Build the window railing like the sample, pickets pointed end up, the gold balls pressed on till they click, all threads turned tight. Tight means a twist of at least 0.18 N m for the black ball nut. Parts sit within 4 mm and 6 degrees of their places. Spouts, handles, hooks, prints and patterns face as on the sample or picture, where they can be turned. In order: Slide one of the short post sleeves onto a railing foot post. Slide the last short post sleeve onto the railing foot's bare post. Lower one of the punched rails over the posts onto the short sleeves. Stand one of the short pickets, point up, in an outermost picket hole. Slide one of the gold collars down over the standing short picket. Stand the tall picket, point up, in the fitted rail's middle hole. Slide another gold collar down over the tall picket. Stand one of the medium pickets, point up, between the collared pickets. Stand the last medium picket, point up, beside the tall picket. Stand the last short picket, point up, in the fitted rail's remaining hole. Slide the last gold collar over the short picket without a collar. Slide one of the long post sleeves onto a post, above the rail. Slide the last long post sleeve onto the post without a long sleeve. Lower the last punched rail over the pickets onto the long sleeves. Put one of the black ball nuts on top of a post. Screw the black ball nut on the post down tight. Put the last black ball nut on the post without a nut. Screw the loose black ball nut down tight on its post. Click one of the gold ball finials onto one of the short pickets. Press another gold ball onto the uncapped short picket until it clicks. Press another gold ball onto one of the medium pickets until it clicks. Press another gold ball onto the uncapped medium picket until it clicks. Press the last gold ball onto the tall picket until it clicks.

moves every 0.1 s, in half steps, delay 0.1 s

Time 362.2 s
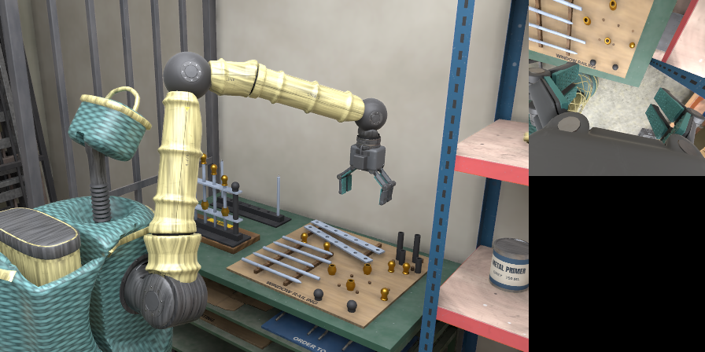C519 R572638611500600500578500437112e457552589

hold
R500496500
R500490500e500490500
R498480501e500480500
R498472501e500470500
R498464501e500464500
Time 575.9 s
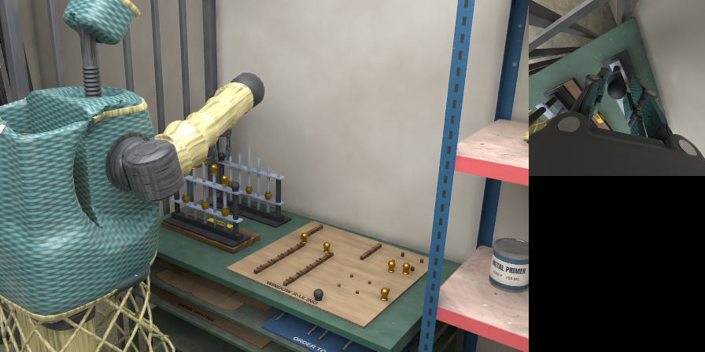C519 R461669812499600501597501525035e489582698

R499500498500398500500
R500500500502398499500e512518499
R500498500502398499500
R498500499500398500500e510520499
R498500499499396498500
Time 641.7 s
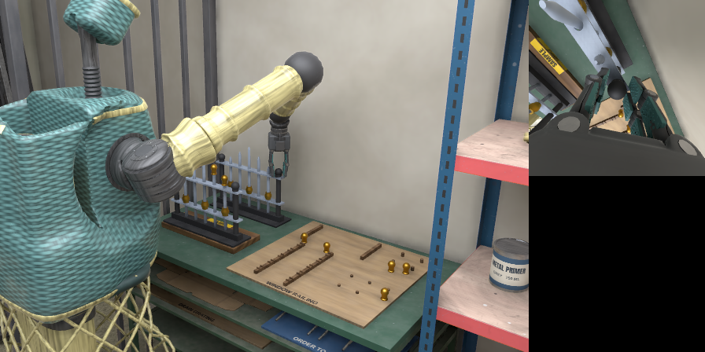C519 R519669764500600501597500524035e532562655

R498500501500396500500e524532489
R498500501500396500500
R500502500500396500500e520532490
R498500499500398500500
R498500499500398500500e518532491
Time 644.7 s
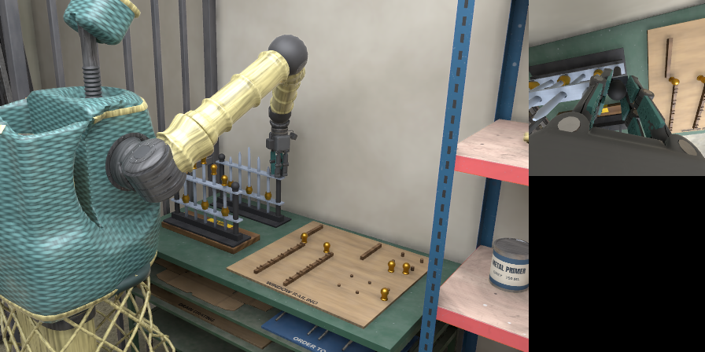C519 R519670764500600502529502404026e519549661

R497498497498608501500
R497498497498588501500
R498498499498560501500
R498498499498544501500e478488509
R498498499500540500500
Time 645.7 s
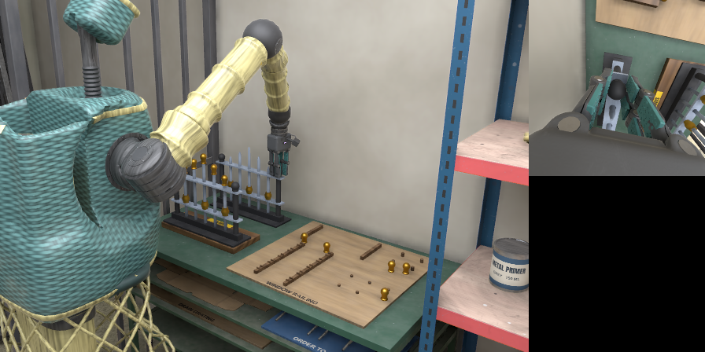C519 R518670764500600502425501434026e501538670

R498498499500514500500
R498498499500514500500
R498498499500514500500
R498498499500514500500
R499498498500496500500
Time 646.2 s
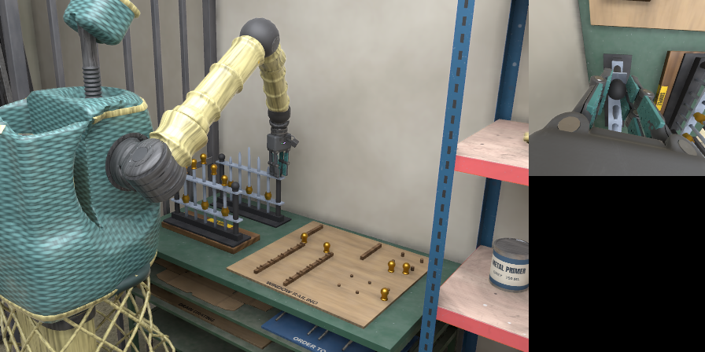C519 R518670764500600502418501442026e499538670

hold
hold
hold
hold
R499498498500498500513
hold
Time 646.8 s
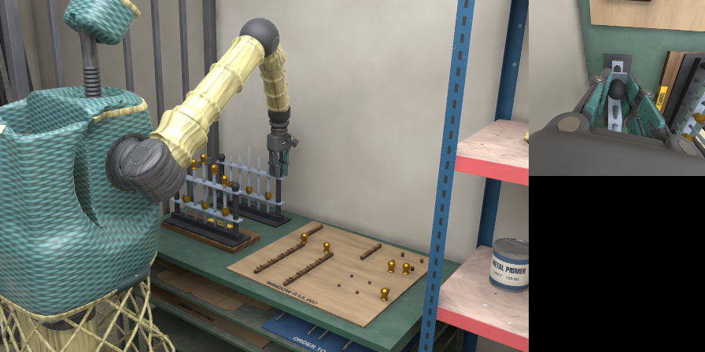C519 R518670764500600502419501441026e499538670

hold
R498500501
R499496502
R498484501
R500468500
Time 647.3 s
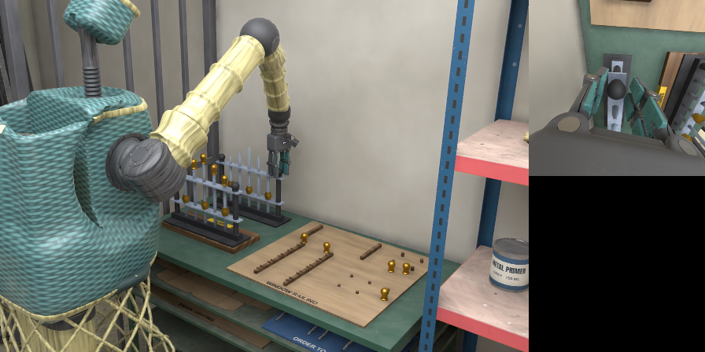C519 R518669764500600502420501440039e499537670

R499454498
R501456496e501480481
R507470490
R517482474
R530484452
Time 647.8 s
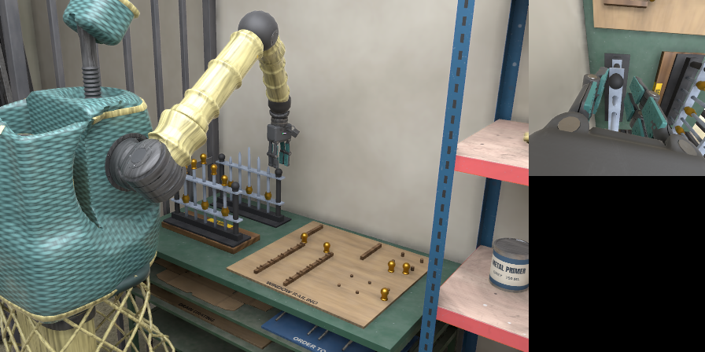C519 R519660762500600502420501440039e499531664

R543484431e529470448
R551486417e536470438
R553492410e535472434
R552500408e533478434
R552504408e534482436
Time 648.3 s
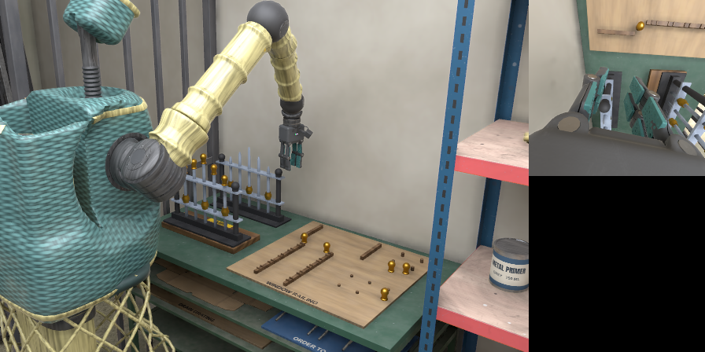C519 R532657741500600503420501440039e508523647

R551510410e533486441
R551516410e532490445
R551524408e533496447
R549528409e533500447
R545530412e532502451
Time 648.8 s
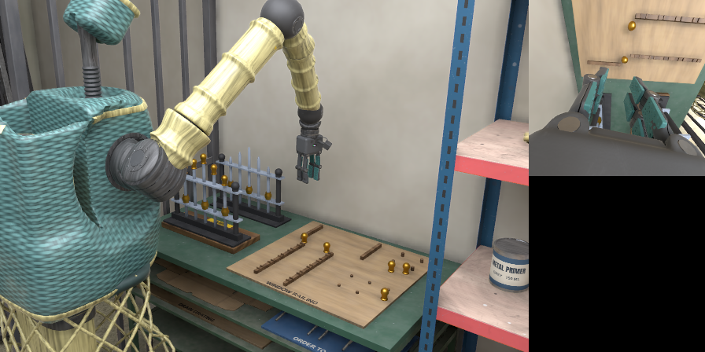C519 R544661718500600503420501440039e515521634

R545532412498500499500e530504454
R545536412e530508454
R545538412e532512453
R546538414e530512454
R543540412e531514456
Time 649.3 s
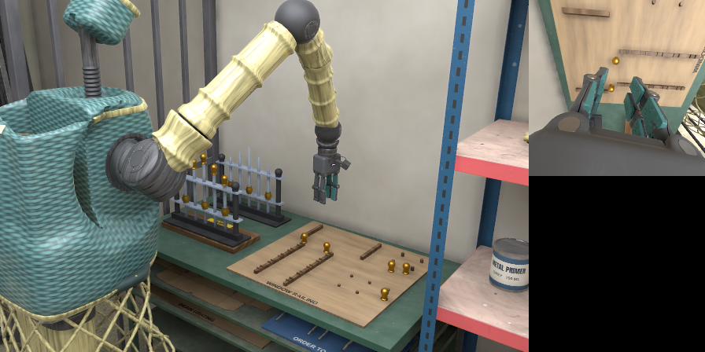C519 R558671691500600502420501440039e526523617

R543538412e530516454
R543538412e530518452
R545536412e530520452
R545536412e529520450
R546536414e527522449
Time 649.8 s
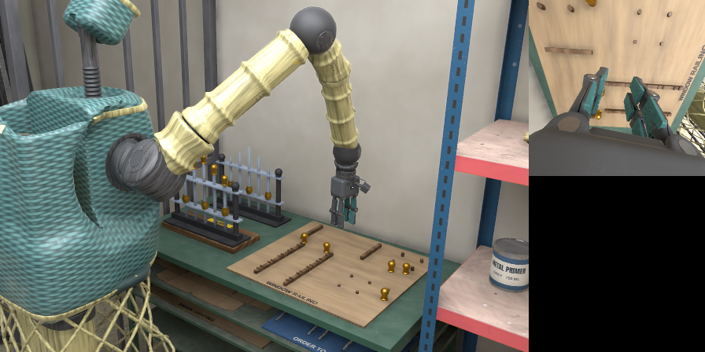C519 R570682667500600502420501440039e534529603

R545536412e527524449
R545534412e526524447
R543534412e526526445
R543538412e525530443
R544536414e523532443
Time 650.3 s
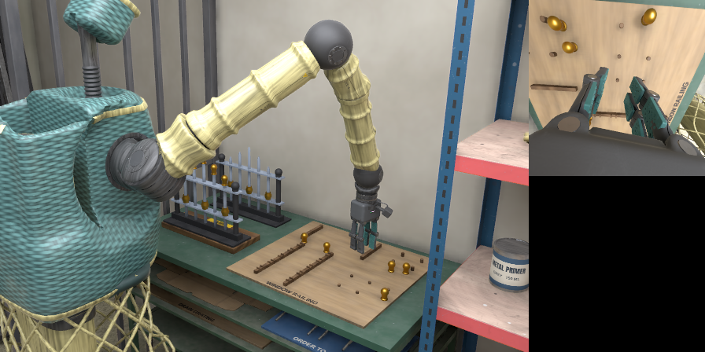C519 R583693642500600502420501440039e542536586

R542536415e520532446
R537532425e517530451
R530526439e514526461
R522520454e511520472
R513512471e506514484
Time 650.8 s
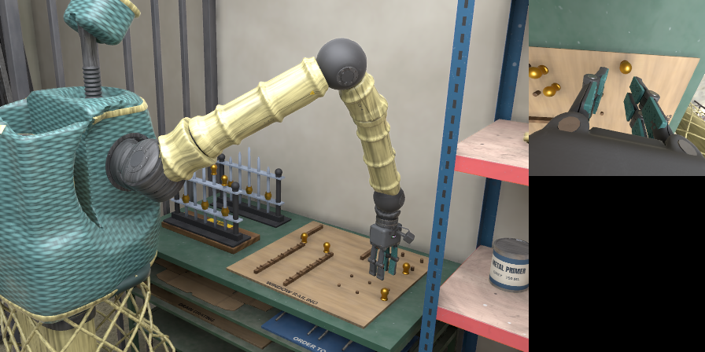C519 R592701623500600502420501440039e546543574

R506506486e502506493
hold
hold
R498498501
hold
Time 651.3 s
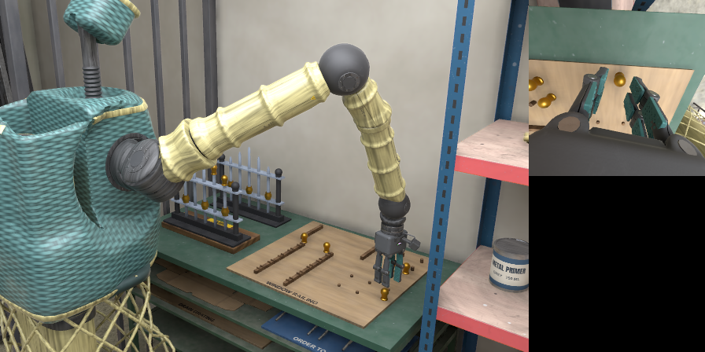C519 R595703619501600501420501440039e546545572

R498504499
R493516498
R491530496498502501500
R491542498
R494544500
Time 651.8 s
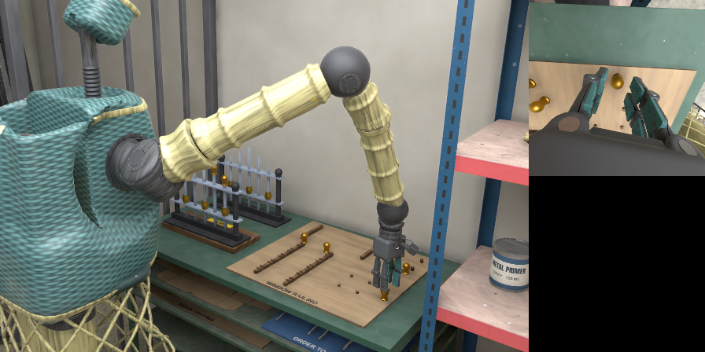C519 R593708618500600501419501441039e548547574

R498532501e512524507
R500518500
hold
hold
R499498502500500500461
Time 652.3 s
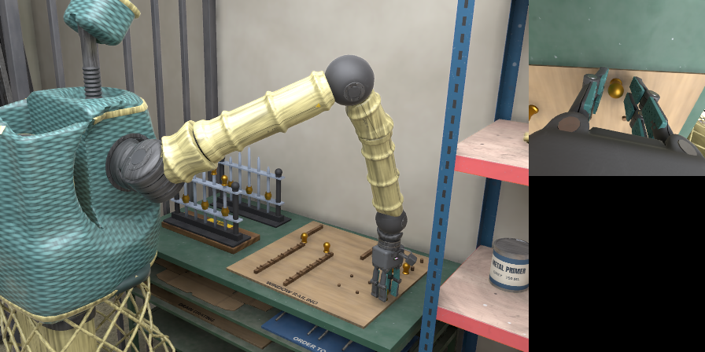C519 R593715618500600501419500441039e550552577

hold
hold
hold
hold
hold
R498486501
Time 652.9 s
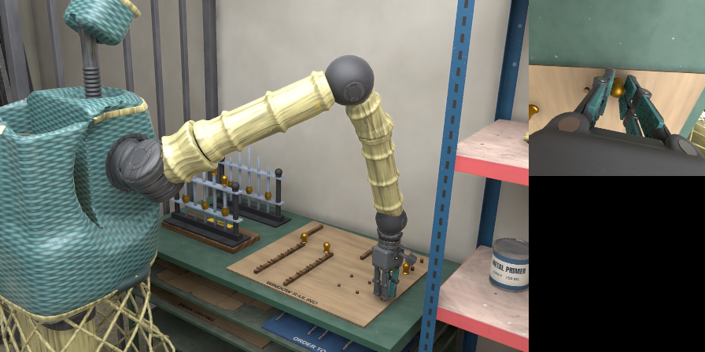C519 R593715618500600501419500441020e551552576

R498472501
R497466503
R493468506500498500500
R485470519500496500500
R471470536500492500500e486472517
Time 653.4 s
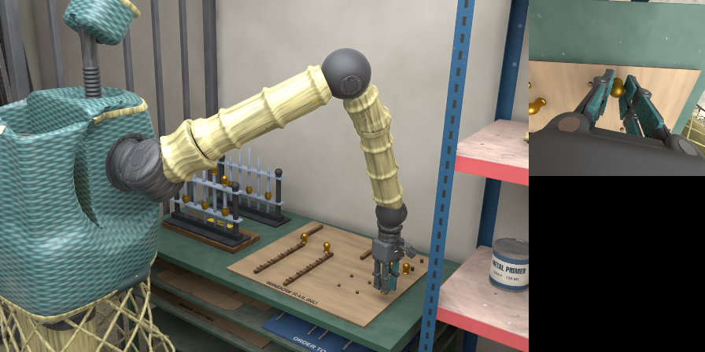C519 R593709618500600501420501440020e548547575

R455460555500488500500e481464528
R445452568500484500500e475458536
R441448575500482500500e472456541
R439450576500480500500e472460539
R439452576500480500500e473462535
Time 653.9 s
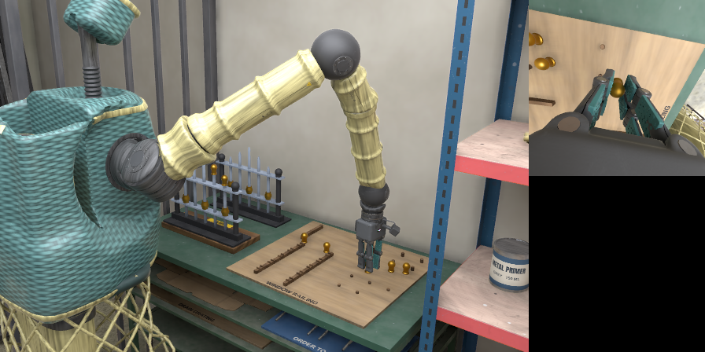C519 R579696636501600501429501430020e540535586

R439452576501480502500e472466533
R439452578501480502500e472468533
R437454579501480502500e474472533
R439454578500478500500e476474532
R439456578500476500500e475478530
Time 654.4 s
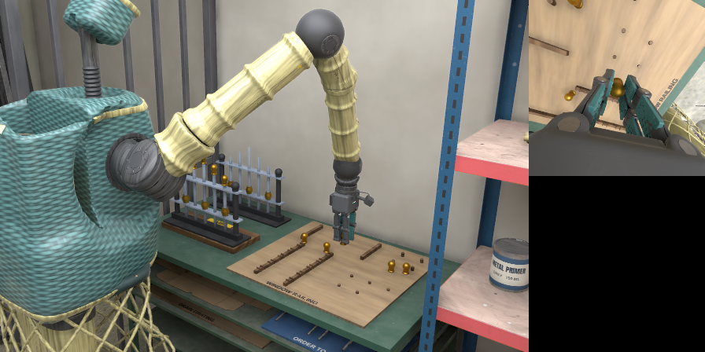C519 R563683657500600501444501417020e532525597

R440456580501478502500e475480530
R437456579501478502500e477482529
R439454578501478502500e477482529
R439456578502480499500e478484531
R440456580502480499500e480486531
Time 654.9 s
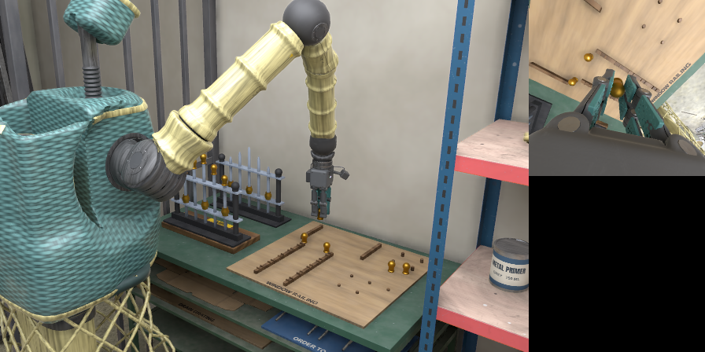C519 R546671679500600500463501407020e525520607

R440456580501480502500e478488533
R440456580501480502500e479492535
R440458580501480502500e479494535
R440460580500480500500e482496539
R440462582500480500500e483498540
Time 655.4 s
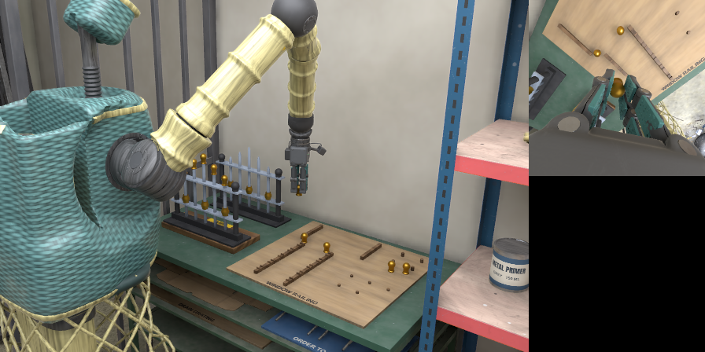C519 R530659701500600500481500402020e519517617

R441464584501480502500e481500543
R439464584502480501500e480502545
R439466584502478499500e480504547
R441468584500478500500e481508551
R441472586501478502500e480512554
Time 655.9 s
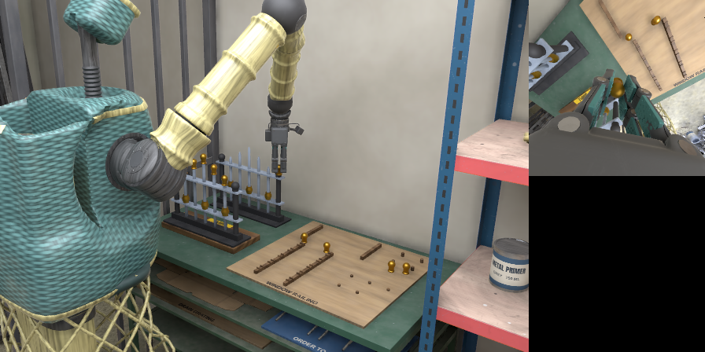C519 R515650722500600501499501400020e514517628

R442474588502478501500e480514554
R440476588502476499500e479518558
R440476588500476500500e476522561
R440482588500476500500e477526563
R441488590502474501500
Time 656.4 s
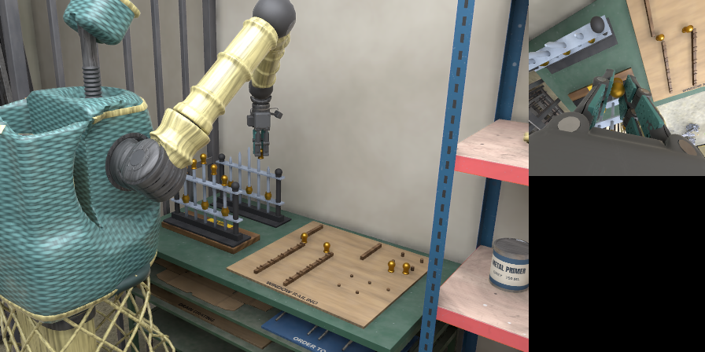C519 R498642748500600500523500403020e507523648

R443492591502472501500
R446496593502472499500e472540570
R446502593502472499500e473548572
R446510593500472500500e470552575
R450520594502470499500e468560576
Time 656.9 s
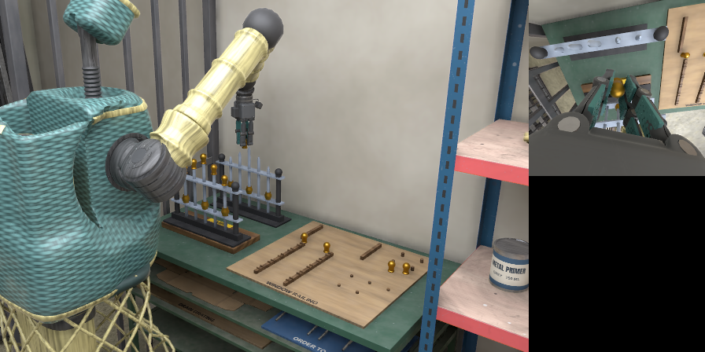C519 R484641771499600500545501411020e501532664

R452530593502468499500e467566574
R459540587502470499500e467572572
R465544581502470499500
R475548564502474499500
R485544548502480499500
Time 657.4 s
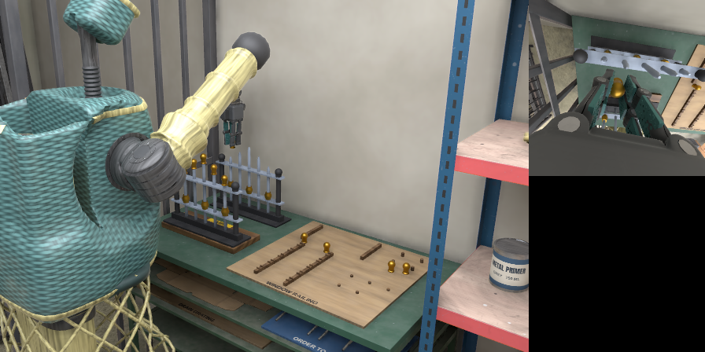C519 R472649796499600500569500427020e492551685

R492530529502488499500
R496518516502492499500
R500508506
hold
hold
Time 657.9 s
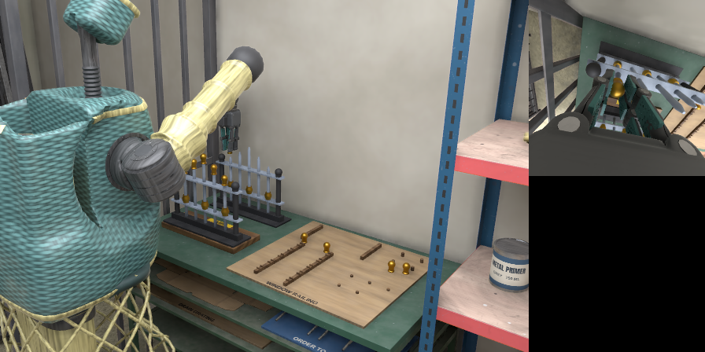C519 R470657804499600500577501436020e488560691

R502506499
R502514499
R502520499
R502520499
R500520500e505514503
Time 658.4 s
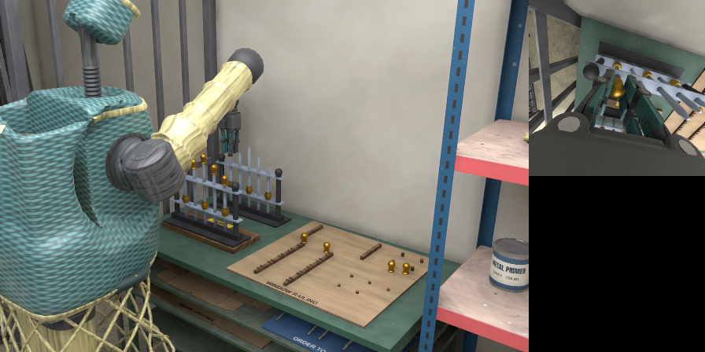C519 R470660804499600500577501436020e488562692

R499520498e505512503
R499520498e505512503
R500518500
R500514500
R500510500
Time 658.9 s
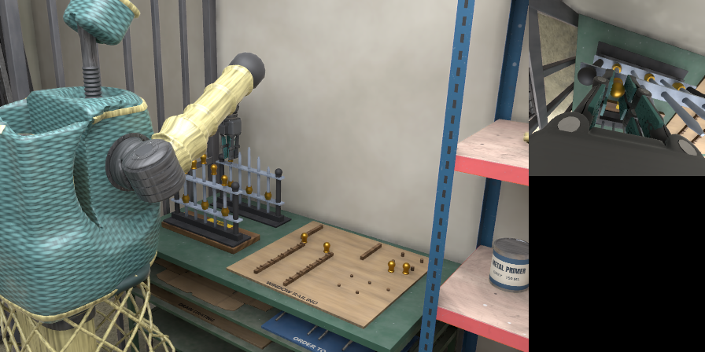C519 R471666804500600501577501436020e489565693

hold
hold
R498506501498500501510
R498500501500500500509
R500492500
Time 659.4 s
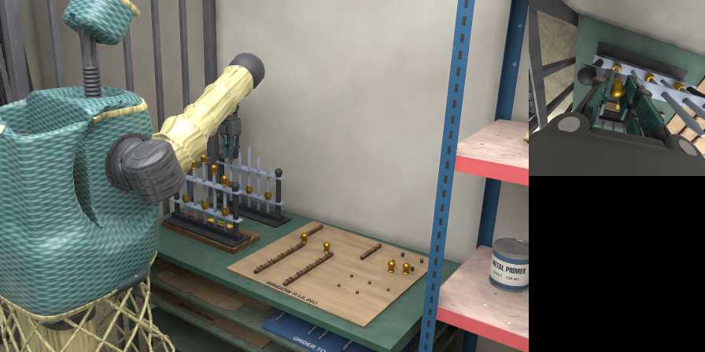C519 R470666804499600500577501436029e489565693

R499474498
R499448496
R505426494
R520416482500502500500e514452471
R535422463498504501500e531448456
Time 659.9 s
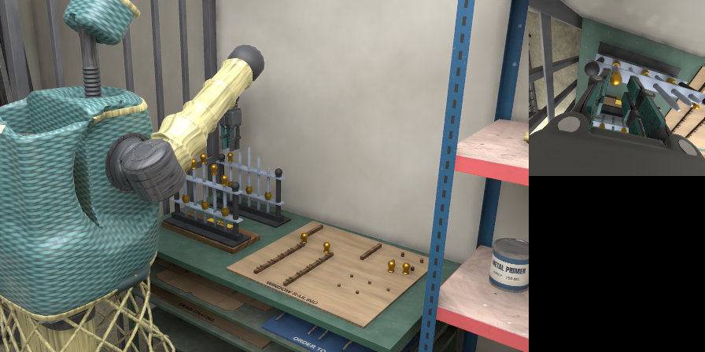C519 R472651802500600501576501435029e490556688

R557434444498504501500e546444443
R567452431500506500500e556446434
R573468423500508500500
R575482420498508501511
R577492421498510501500e559468429
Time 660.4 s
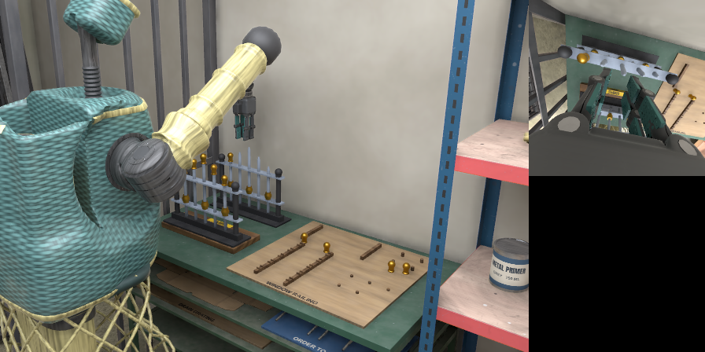C519 R489639783500600501572501431035e504542670

R579502421498510501500e559476429
R579512421498512501500e553482433
R577518421500514500500e548484434
R573524423500514500500e544488437
R571530423498516501500e543494442
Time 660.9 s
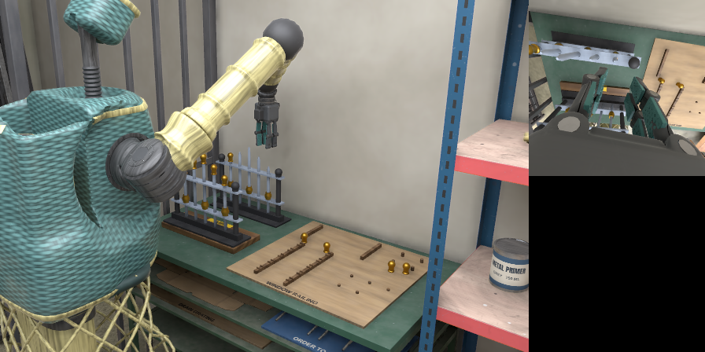C519 R510643761500600502564501423040e518536651

R572536425498518501500e540498445
R574540426500518500500e539500447
R573542427500518500500e537504448
R571542428498518501500e534506451
R569544428498518499500e532508453
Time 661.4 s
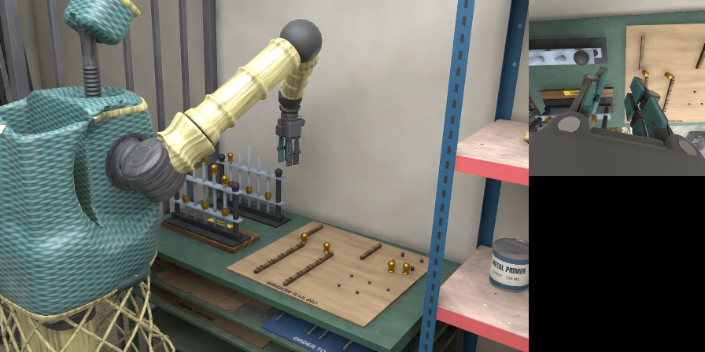C519 R530654740499600501550502413040e529537636

R569544430499520498500e532508453
R571546429500520500500e530510454
R571546428500518500500e530514454
R571544428499518498500e528514454
R571544428499520498500e528516454
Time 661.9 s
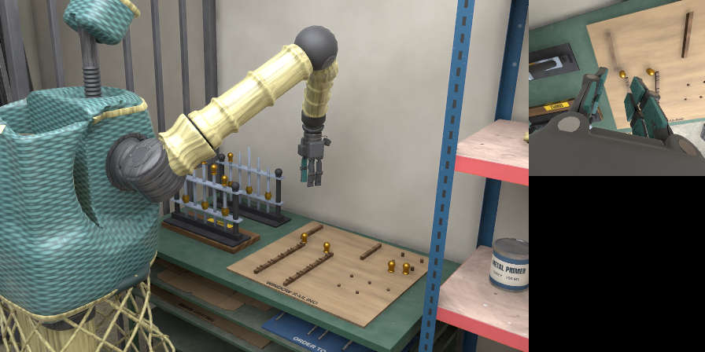C519 R550667720500600501533501406040e537540622

R569544428500520500500e526518455
R569544428500518500500e527520457
R571544428498518501500e527522457
R571542429499518498500e525522457
R571542428499518498500e523522456
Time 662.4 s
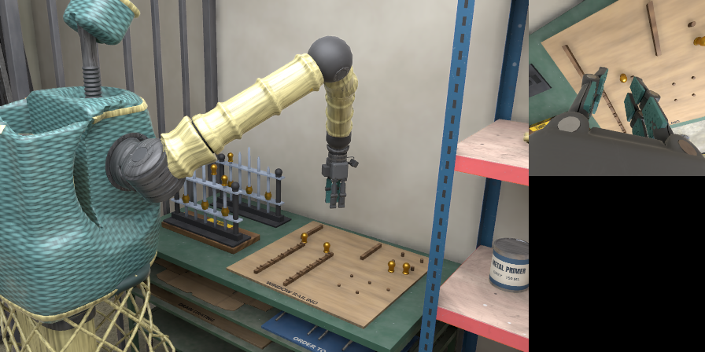C519 R569680700500600501516501401040e545546610

R571542428500518500500e523524456
R571542428500516500500e523528458
R571540428499516498500e521528458
R571540428499518498500e521530458
R571542428499518498500e521534458
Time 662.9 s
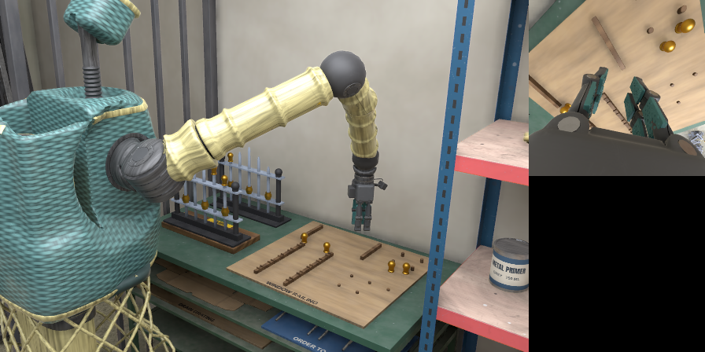C519 R589691680500600501499501400040e551554597

R569540430500516500500
R565538431500514500500
R556532442499512498500
R543528454499510498500e512526478
R529518471499506498500e510520483
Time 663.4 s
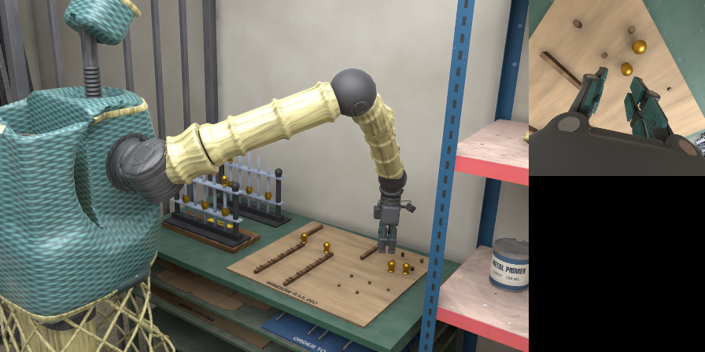C519 R604701664500600501487501401040e555561589

R518508482499504498500e504510493
R506504492
hold
hold
hold
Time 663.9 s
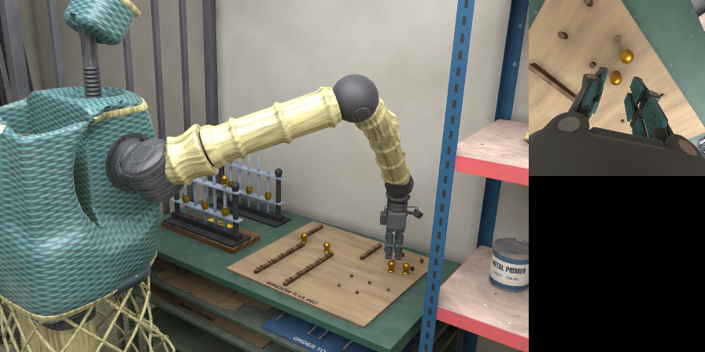C519 R608703660500600501484501401040e556565587

hold
R498512501
R499526502
R499538502
R499542502500500500500
R498536501
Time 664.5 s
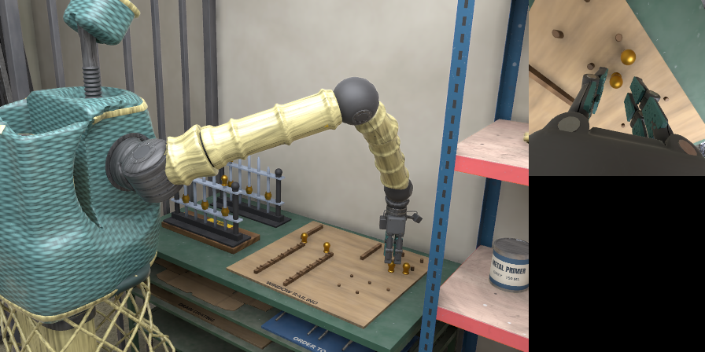C519 R608708660500600501484501401040e557567589

R498524501e506520500
R498510501e504512499
hold
hold
R498498501500500500460
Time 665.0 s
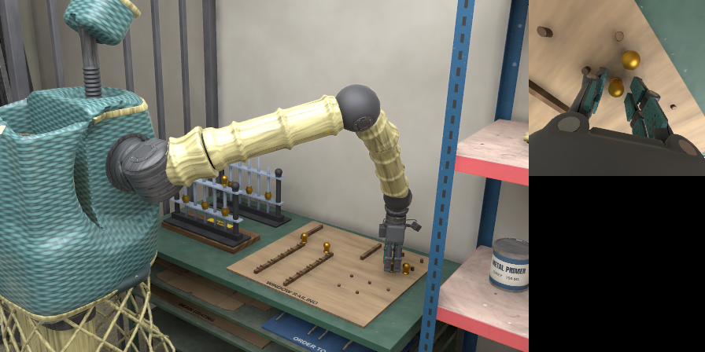C519 R608714660500600501484501401040e558571591

hold
hold
hold
hold
hold
R498486501
